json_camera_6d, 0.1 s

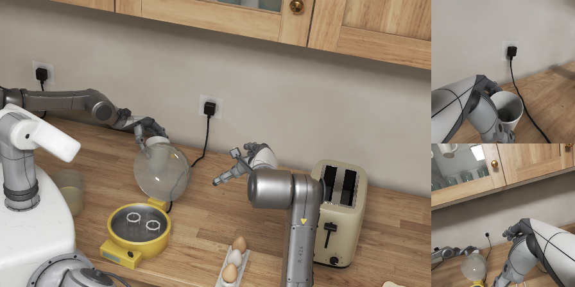R 41 45 1460, -60 14 79, 64 -51 57, 104, tips 9 -10 133, 25 112 135, 7 113 135, -11 113 131. L -188 16 2082, 47 86 22, -49 46 -74, 74, tips 11 -7 134, 24 -96 135, 6 -99 136, -11 -98 131. Camera 2172, 8 -83 -55
{"right": {"position": [0.041, 0.045, 1.460], "rotation": [-0.483, -0.847, -0.221, 0.637, -0.514, 0.574], "gripper": 0.104, "thumb": [0.009, -0.010, 0.133], "index": [0.025, 0.112, 0.135], "middle": [0.007, 0.113, 0.135], "ring": [-0.011, 0.113, 0.131]}, "left": {"position": [-0.188, 0.016, 2.082], "rotation": [0.737, -0.242, -0.632, -0.488, 0.457, -0.744], "gripper": 0.074, "thumb": [0.011, -0.007, 0.134], "index": [0.024, -0.096, 0.135], "middle": [0.006, -0.099, 0.136], "ring": [-0.011, -0.098, 0.131]}}

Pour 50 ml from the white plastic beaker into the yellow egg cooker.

{"right": {"position": [0.041, 0.046, 1.459], "rotation": [-0.483, -0.847, -0.223, 0.637, -0.515, 0.573], "gripper": 0.104, "thumb": [0.009, -0.010, 0.133], "index": [0.025, 0.112, 0.135], "middle": [0.007, 0.113, 0.135], "ring": [-0.011, 0.113, 0.131]}, "left": {"position": [-0.183, 0.026, 2.085], "rotation": [0.737, -0.242, -0.631, -0.486, 0.458, -0.744], "gripper": 0.066, "thumb": [0.012, -0.012, 0.134], "index": [0.024, -0.091, 0.135], "middle": [0.006, -0.094, 0.136], "ring": [-0.011, -0.093, 0.131]}}
